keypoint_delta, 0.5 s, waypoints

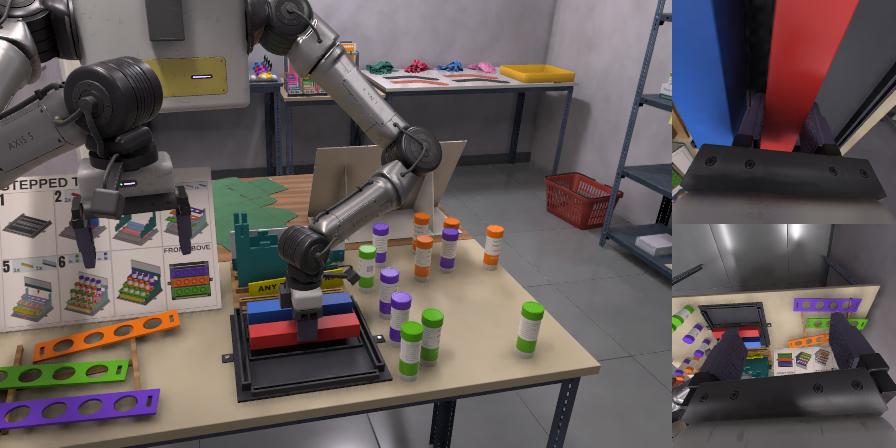R -226 298 572, 0 100 0, -94 0 -34, 94. L -51 642 896, 0 100 0, 22 0 -98, 40. Base. Camera 695, 1 42 91, 100 -2 0

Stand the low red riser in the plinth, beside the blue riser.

R500500500 L501505500498499507501499492 B500500500
